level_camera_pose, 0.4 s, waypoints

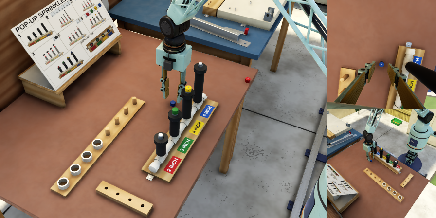R 43 1049 1185, 0 100 -1, 90 -1 -44, 49. Camera 1109, 0 69 72, 100 0 0
R511762546500600499590499456049

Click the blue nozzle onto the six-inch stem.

R511770546500600500589500454049
